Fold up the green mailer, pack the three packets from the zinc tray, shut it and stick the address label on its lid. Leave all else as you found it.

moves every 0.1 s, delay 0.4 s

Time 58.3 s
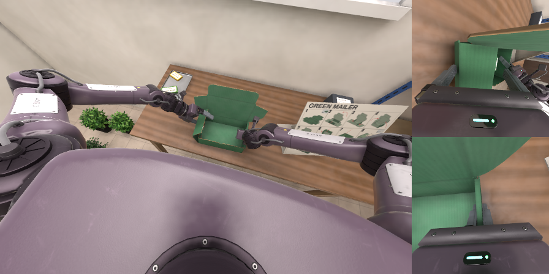C565 R556679339513584553597500477009e607576274 L499660350574567500567427484110e400568310

L501499499
L501500499500500501491
L500503499502500507500
L501506499504500514500
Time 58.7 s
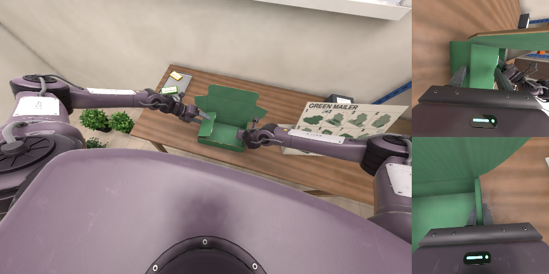C565 R556679339513584553597500477009e607576274 L500660349579561499560421485066e399569309

L501507499504500518500e512492513
L502506498504500519500e516492516
L502506499505500519500e518494516
L501507499505500519500
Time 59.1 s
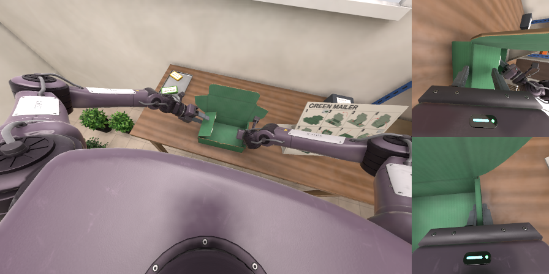C565 R557679339513584553597500477009e607576274 L499661350576564500564424485054e400569309

L501507499505500519500
L501508498505500519500
L502508498505500519500
L501509498505500519492
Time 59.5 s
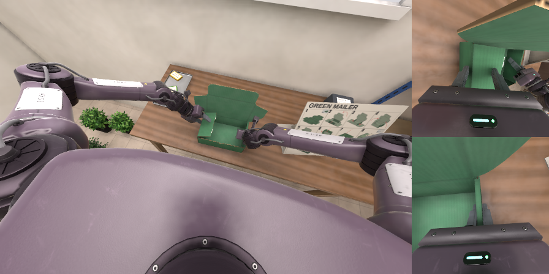C565 R556679339513584553597500477009e607576274 L500664350556582504581445481053e405565315

L499511500507500518500e538501515
L497513501510499516482e535503511
L496513502513499511500
L496513503515499506471
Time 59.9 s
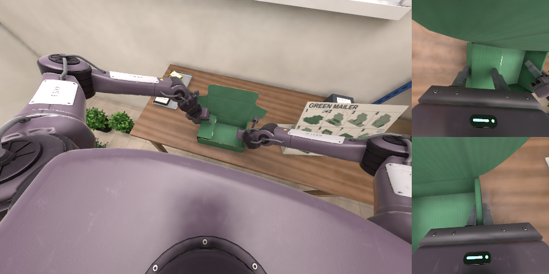C565 R556679339513584553597500477009e607576274 L500667349532594511593471478054e416565322

L496511504515500500500
L498511504515500496490
L496512505515500496490e494506497
L496512505514500496490e499505498
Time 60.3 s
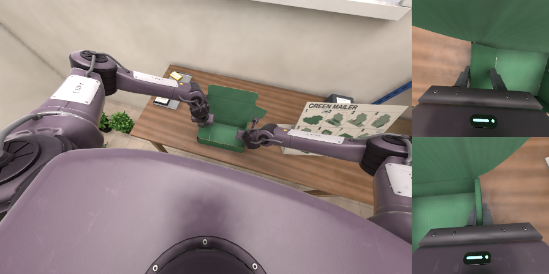C565 R556680339513584553597500477009e607576274 L499673350510597524597496476039e428567326

L497509504509500498482
hold
L500506501501499500500
hold
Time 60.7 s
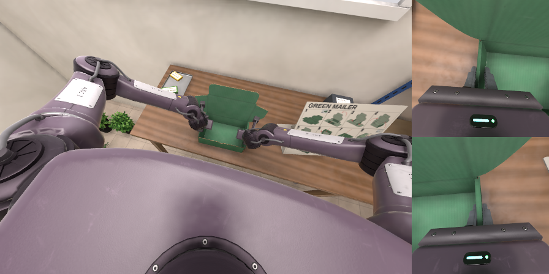C565 R557680340514584553597499476009e607577275 L498676353511588546597500476018e427569326

L500510502
L500513502
L500514502
hold
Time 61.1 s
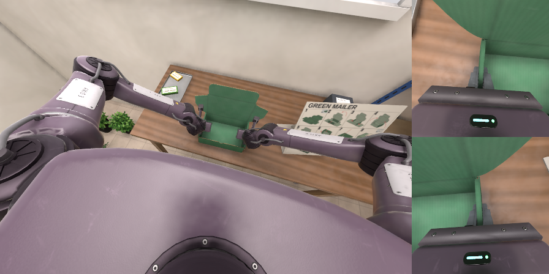C565 R557680340514584553597500476009e607577275 L497677354513584553597500476008e426569326

hold
hold
R498506499500499500508 L500517502500499500508
R498511499 L500521501
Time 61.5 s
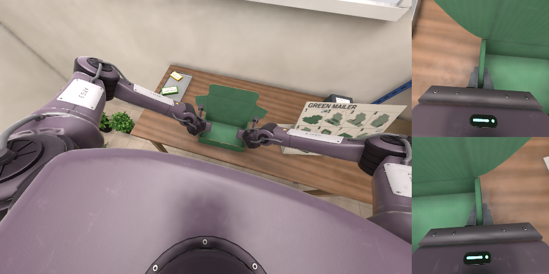C565 R557680341514584553597500476009e607577276 L497677354513584553597500476008e426570326

R498514498 L500523501
R498517498 L500523501
R499518498 L501517502
R499515499 L501515502
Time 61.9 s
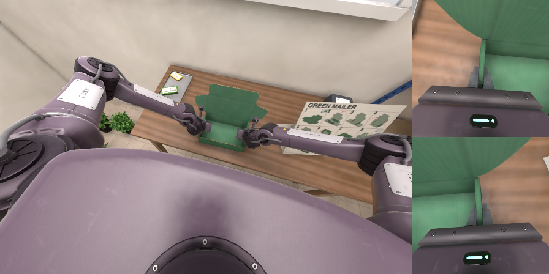C565 R557680341514584553597499476009e607577276 L497678355513583554597500476009e427570327

L501514503500500500508
hold
hold
hold
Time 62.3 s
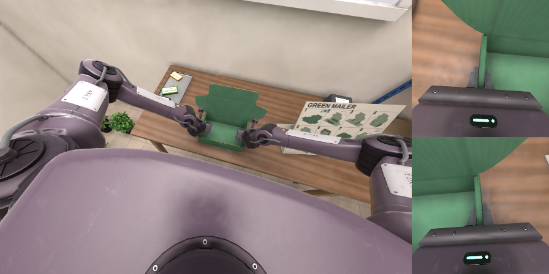C564 R557681341513584552597500476010e606578277 L497681355513584553597500477010e428572327

R499513500501498500526 L501511503502499499526
hold
hold
L501511504503500500500
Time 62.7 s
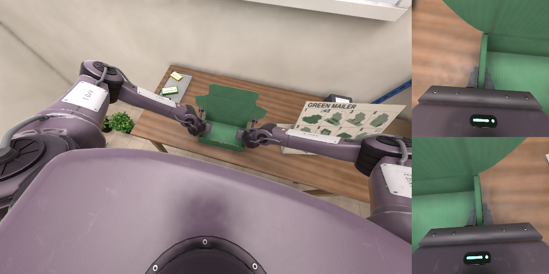C564 R557681341514584552597499476010e606578277 L497682355512585551597500476009e428572327

hold
hold
R499512500502499500500
R500512501
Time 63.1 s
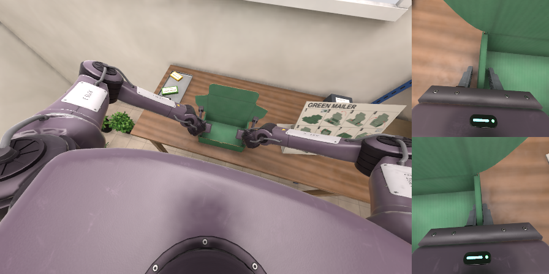C565 R557681341513585552597499476010e606578277 L497682354513585551597499476035e428572327

R501512500502500497500 L499511504504499502500
R505512500501500491500 L496511505505499508500
R506512499500500487500e484508511 L494511505506499511500e520511501
R505512500501500491500 L496511505505499508500
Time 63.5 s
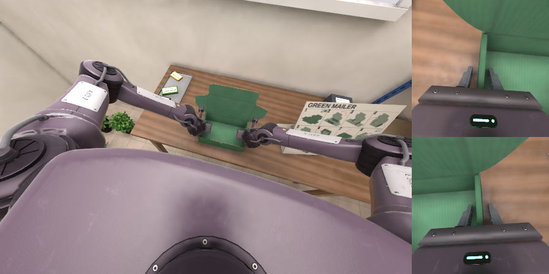C565 R557682341512585551597500477036e606578276 L497682354513585551597499476035e428572327

R501509501503500497500 L500508504503499501500
R498500502505501505500 L504499503502499493500
R495494502506501509500 L506493503501499489500
R497493502505500506500 L504493502501499492500
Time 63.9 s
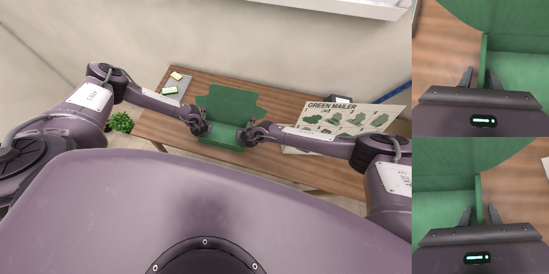C565 R558682341520585549597490478036e604579278 L496682355504585553597510476035e431574327

hold
hold
hold
hold
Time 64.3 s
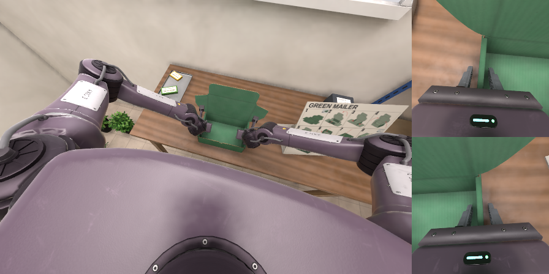C565 R556680339513585551597499477036e606577274 L497680354512585552597501477035e428571324

hold
R499501500 L499501501
hold
hold
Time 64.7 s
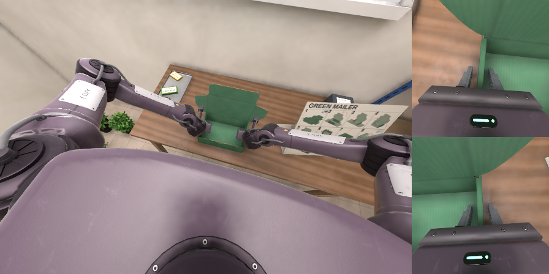C565 R556679339512584553597500478036e607576274 L497679353513584553597500477035e426571325

hold
R498479490496502501500e506494497 L499478492496501501500e493489501
R497459483492501502500e512487494 L497458486492503503500e484479501
R502458485492494501500 L494457489492509503500e480476499
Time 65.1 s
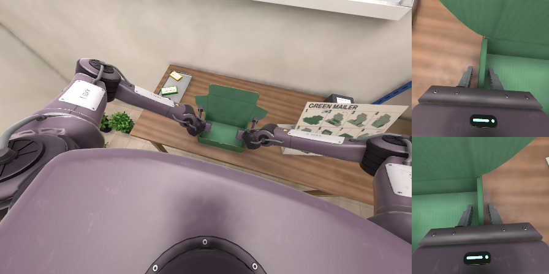C565 R556680339512584553597500478036e607576274 L497679353513584553597500477035e426571324

R507467490494486500500 L491468495494515503500e478476497
R509472494495482500500 L490473499496518503500e477477495
R509473495495482500500 L490474500496519502500e479478492
R509473494495482500500 L490474499496519502500e481479491
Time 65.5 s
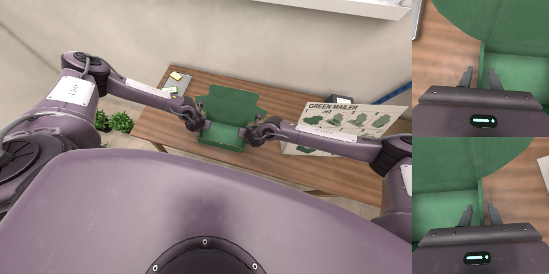C565 R555669335510588547598500478036e610573272 L496668350513588546596500473035e422566324

R509473493495481500500 L489473499496519503500
R509474493496481500500 L489474499496518503500
R509475494496482499500 L490474499497518502500
R507477498496482499500 L493477502497518502500
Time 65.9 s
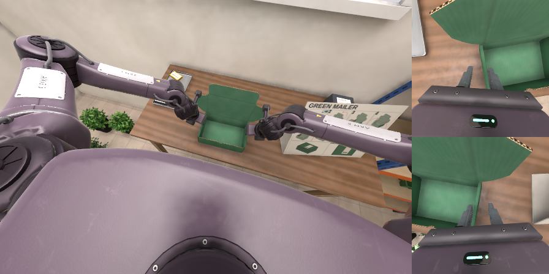C565 R559656332499591541600499504036e618563267 L492656350521591535585501448035e412556322

R506481503497482499500 L496481505498518503500
R506485506497481498500 L498485508499519503500
R505486507498481498500 L500486509499519502500e507489504
R504486508498482498500 L501486509499518502500
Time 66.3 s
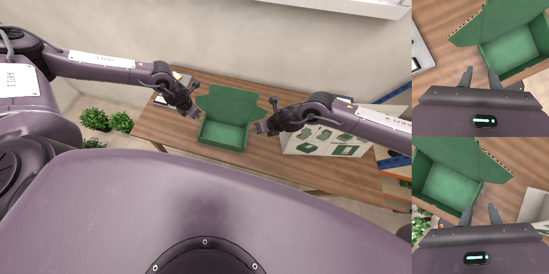C565 R563645330489594534595499532036e623555261 L487644350526593524567500426035e404548317

R504486508498482498500 L501486509499518503500
R504486508498481498500e494488512 L500486509499519503500
R504486507498481499500e493487512 L500486509499519503500
R505486507498481498500 L500487509499518503500
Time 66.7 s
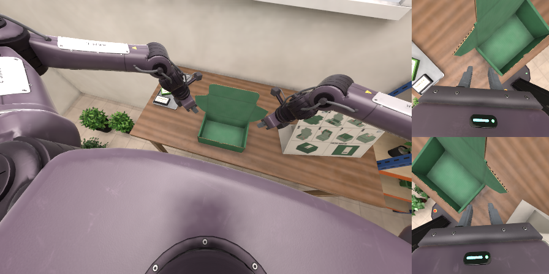C565 R565638333483595526582499558036e623550260 L487638354528595514543501410035e403543316

R505487508498482498500 L501487509500518502500
R504490512498482498500 L502490511500518503500
R503493516498482497500 L505493515500518504500
R501498521498482496500 L509499519500518504500
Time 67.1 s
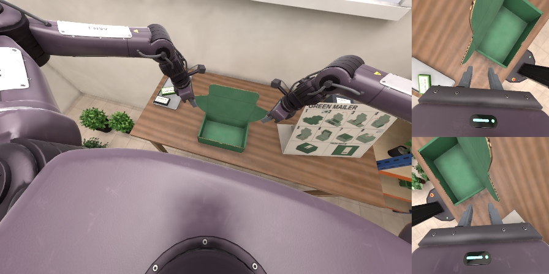C565 R567632337479596517562499579036e621546264 L487632358527596505516500401035e407539319

R501502523499483496500 L512502521500517504500
R500502515499489497500 L508502513501511503500
hold
hold
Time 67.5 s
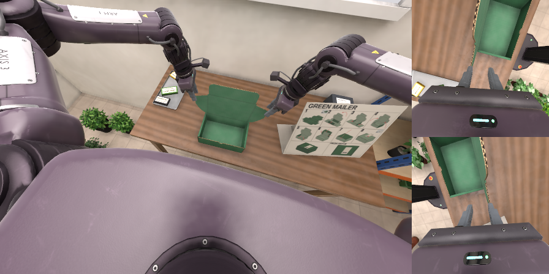C565 R569629344479597508537500593036e616542271 L488629364522597497488500401035e415535323

hold
hold
hold
R498513501500500500495 L502513499499500500494
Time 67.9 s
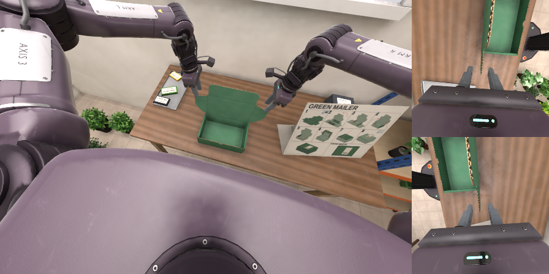C565 R569630348482598504524501597036e608540278 L491630368518598495474500403035e424534325

R495524500500500500480 L504523498500500500480
R495525499 L504525498
R496520500 L503520497e511509504
R497512499e495505506 L502512497
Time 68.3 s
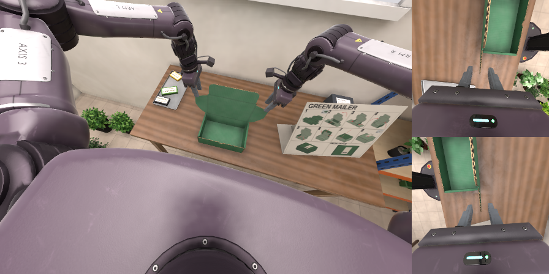C565 R569630349482598505525500597036e609541279 L491630369519598495475500403035e424534326

hold
R500498498
R500499498500500500484 L499499498500500500484
hold
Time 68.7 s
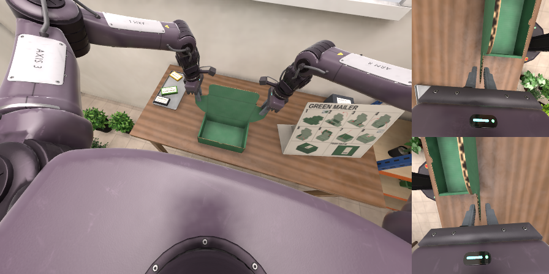C565 R567640349482598504525501597016e607545281 L493640368518598495475500403015e427538327

hold
hold
R500500498501502500500 L500499499500498500500
R499500496501508500500 L499499497500492500500
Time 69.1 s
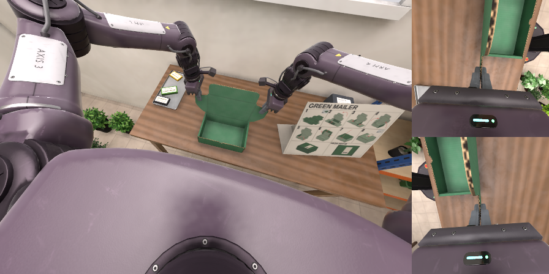C565 R567640349482598504525500597003e607545281 L493640368519598495475500403003e427539328

R499500494500515500500 L499499494500486500500
R498500493500518500500 L499499492500482500500
R497500493500518500500 L499499492500481500500
R497500493500518500500 L500500493500482500500
R497500494500518500500 L501500493500482500500
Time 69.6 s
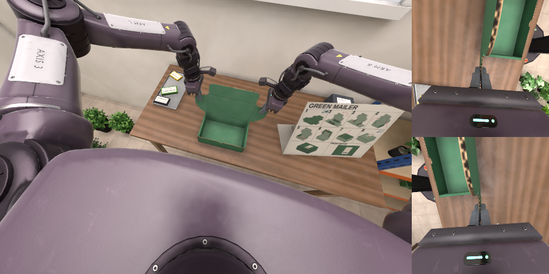C565 R566640349482598506530500595002e608545280 L493640368519598496480500402002e427539327

R496500494500519501500 L501499493500481500500
R496500494500519501500 L501499493500481500500e500502500
R496500495500518500500 L501500493500482500500e500500500
R495500495500518500500e498501503 L502500493499482500500
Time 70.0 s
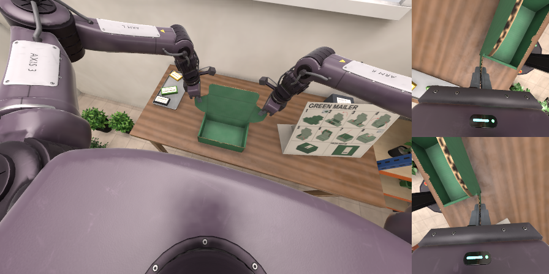C565 R565640347484598510554500584002e611548278 L493640365519598502507500400002e422541326

R495500495500518500500 L502499493499482500500
R495500496500518500500 L503499493500482500500
R494500496500519500500 L503500494500482500500
R494500496500519500500 L504499494499482500500
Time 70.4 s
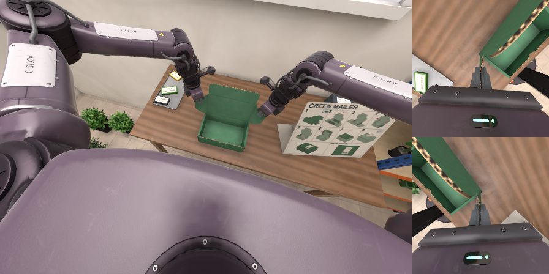C565 R564640345488598515575500566002e612550276 L493640363518598507534501406002e420542325

R494500497500518500500 L504499494499482500500
R494500497500518500500 L504500494500482500500
R494500498500518500500 L504500495500482500500
R494500498500518500500 L505499495499482500500
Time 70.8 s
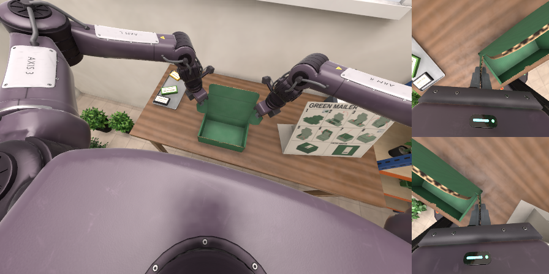C565 R562639343492598518591500542002e612550276 L495639361516598512559500419002e420543326

R494500498500518500500 L505499496499481500500
R494500499500518500500e491501509 L505499495500481500500e513501505
R494500499500518500500 L505499496500482500500e515500505
R494500499500518500500 L506499497500482500500
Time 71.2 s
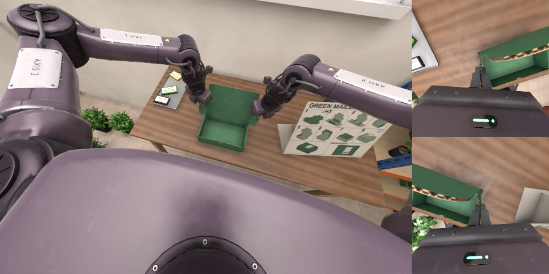C565 R559639342497598519599500515002e610552278 L496640359512598516579500438002e422545327

R494500500500518500500 L506499497500482500500
R494500501500518500500 L506499497500482500500
R494500501500518500500e487497511 L506499498500482500500
R495500501500515500528e487491511 L505499498500485500528
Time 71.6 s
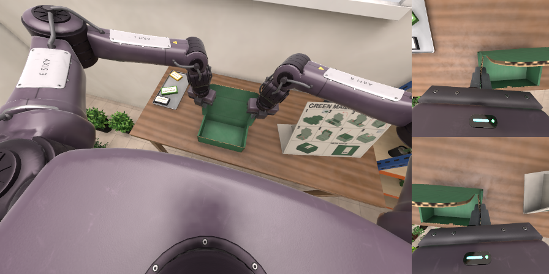C565 R556640342502598519599500488002e607553281 L499640357507598518593500463002e426546328

R498500499500502500500e496492504 L501499498500498500500
R502500497500489500500 L496499499500511500500
R505500497500482500500 L494499500500517500500
R506499497500481500500 L494499500500519500500
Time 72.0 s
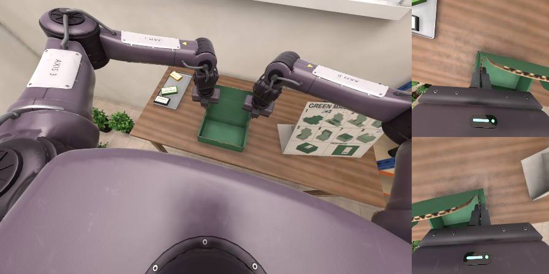C565 R554640343508598518592500461002e603554285 L501640357502598519600500490002e432548330

R505496497500481500500 L494497500500519500500e491494498
R505492496500482500500 L494492499500518500500
R504481494500487500500 L494481497500513500500
R503473492500492500470 L491474494500507500540
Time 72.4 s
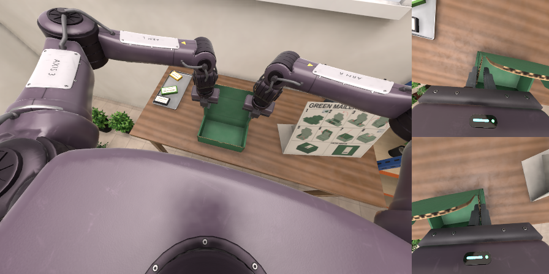C565 R555640343506598518595500469010e604551284 L500639357504598519598500481022e430547329

R502478494 L476481489501499500500
R501488495500501500500 L458494485501491500500
R500494496501503500500 L449501484501487499500
R500494497501503500500 L448503485502488499500e458501474
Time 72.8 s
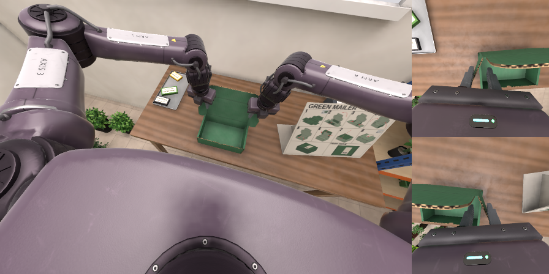C565 R557637341501598519600500494030e608548280 L498636357508598518590500457030e424545327

R500494496501503500500 L450507487
R501494495500503500500 L453512490501502500500
R502495496500503500500e499493501 L453517492501509500500
R501495496501503500500e499490500 L453519493500512500500
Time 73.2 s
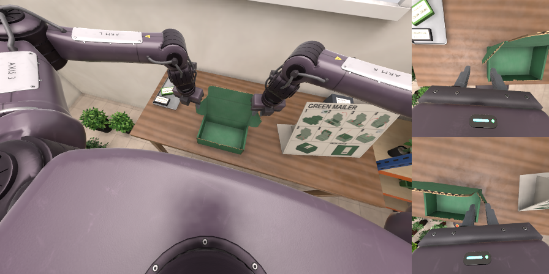C565 R557630340501598520600500495016e610546278 L482632352507598520594500466054e409544320

R501494495501503500500e499490500 L453520493500513500500
R502495495501503500500e499493500 L454520493500514499500
R502494496501503500500 L454519494501514499500
R502495495500503500500 L454520493501513500500
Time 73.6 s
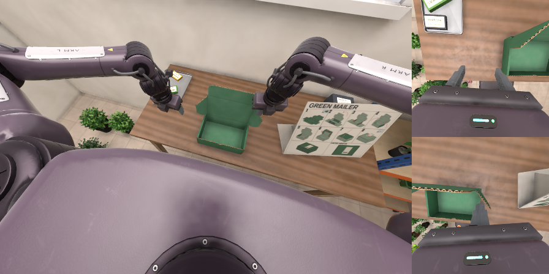C565 R558627338502598520600500490000e611544278 L461637347508597522594500465070e391546304

R502494495500503500500 L454519493501513500500
R502495496501503500500e499493500 L454520493501514500500
R502495496501503500500e498489500 L454520494501514500500
R502494495501503500500e497489500 L453519494501513500500
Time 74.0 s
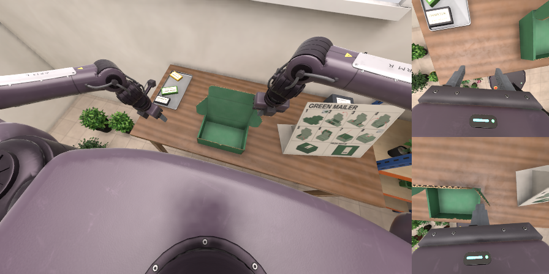C565 R559625337503598522599500486000e612541277 L441646345514597520584499446070e380549285

R502494495501503500500 L453519493500513500500
R502494496500503500500 L454519493500513500500
R502494496500503500500 L455519493501513500500
R502495496501503500500 L454519493501514500500
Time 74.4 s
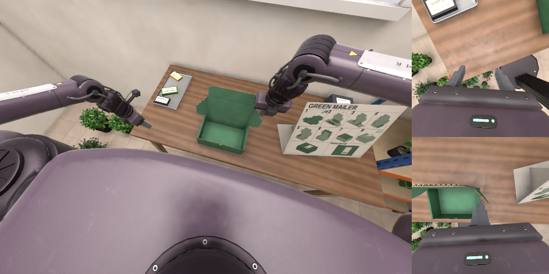C565 R559623336504597522598500481000e612538276 L420655342518597518572499430070e376550273

R502495495501503500500 L453519493501514500500
R501495495500503500500e499494500 L457518494501512500500
R501496497e498493501 L474510496501507501500
Re499497501
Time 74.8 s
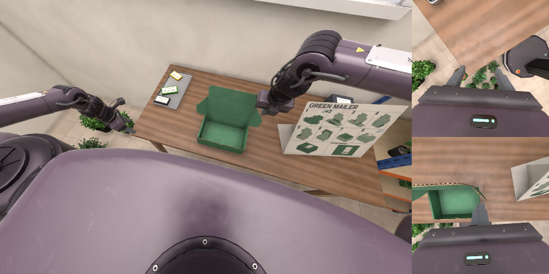C565 R560620335505597522597500477000e613535275 L399664339522597514556499417070e375550271

L501499499500500500500
hold
hold
hold
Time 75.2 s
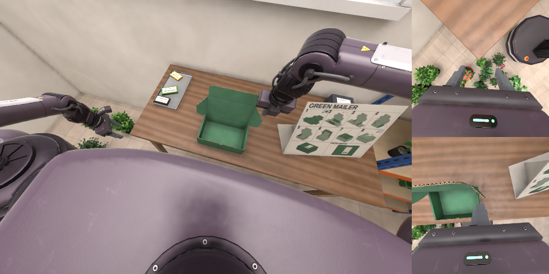C565 R560619333506597523596500473000e613533274 L382672337524596511541500409070e377550276

hold
R501499498 L501498498
R501499497
R501499497501500500500 L502498498
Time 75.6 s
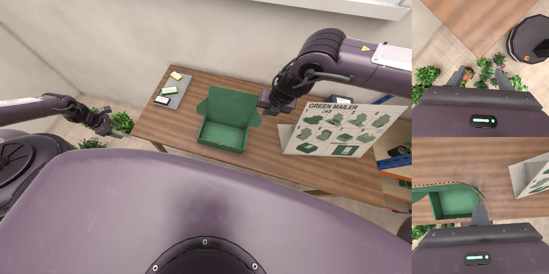C565 R560619333506597523596500473000e613533275 L382672337524596511541500409070e376551276

hold
hold
hold
B502500499
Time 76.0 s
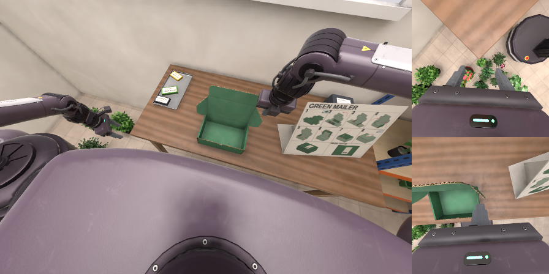C565 R560619333506597523596500473000e613533274 L382671337524596511541500409070e377550275

B507500496
B515500493
B524499489
B531498485
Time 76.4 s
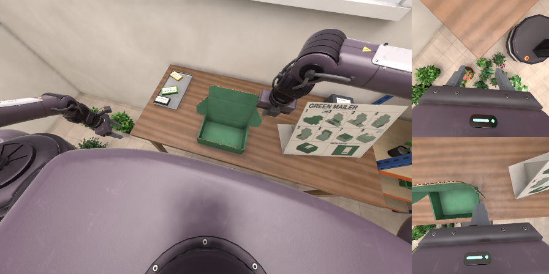C565 R560619333506597523596500473000e613533274 L382671337524596511541500409070e376550275

B537498481
R502500500 B542499479
B546498478
B549498477
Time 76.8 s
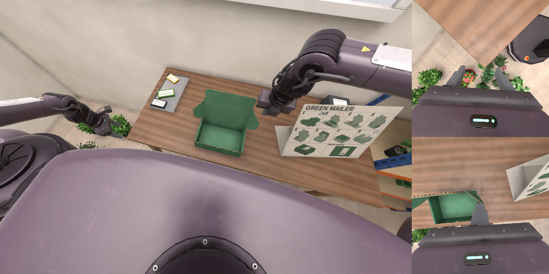C565 R561618334507597524596500473000e613534275 L383671338524596511542500409070e376551275

B550498476
B549498476
B548497476
B545498478
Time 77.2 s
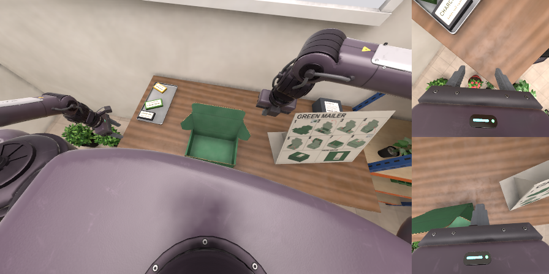C565 R560619333506597523596500473000e612533273 L383672337524596511541500409070e375551272

B541498480
B536498482
B530499485
B522500489
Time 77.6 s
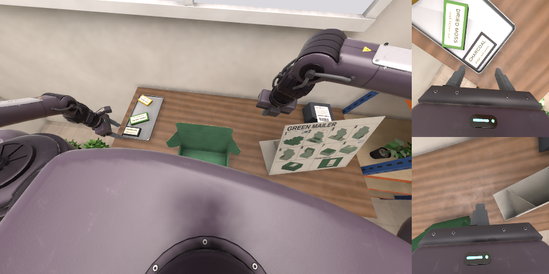C565 R560619333506597523596500473000e612533272 L382672337524596511541500409070e375550271

B515500493
hold
hold
hold
